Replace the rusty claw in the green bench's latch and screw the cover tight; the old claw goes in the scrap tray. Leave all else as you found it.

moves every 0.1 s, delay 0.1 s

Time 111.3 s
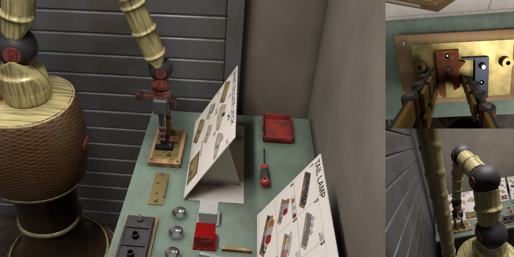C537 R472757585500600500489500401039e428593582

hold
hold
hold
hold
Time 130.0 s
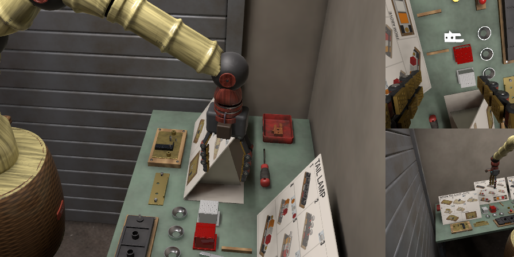C537 R518695466500600501403500525084e424581484

R482540476
R487544484
R491546490
R495548495500501500500
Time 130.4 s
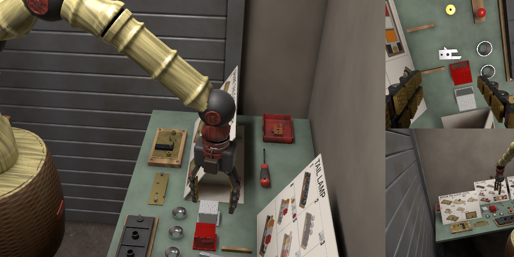C537 R512713457500600501404500527084e425585479

R498547498
R499548500
R499547501
R498548502
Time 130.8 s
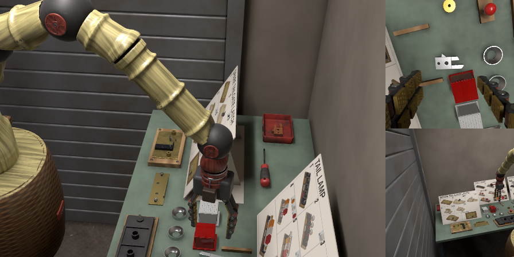C537 R511734456500600501404499528084e433595476

R499546501
R499538501
R499526500
R499512500
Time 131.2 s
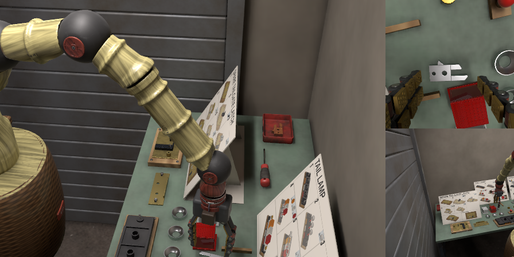C537 R511753456499600501404499528084e440606474

hold
hold
hold
hold
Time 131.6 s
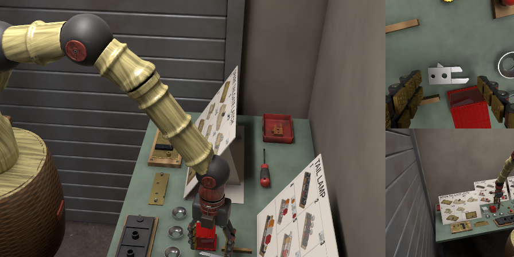C537 R511755456500600501404500528084e441608474

hold
R500499501
R501499501
R500499501
hold
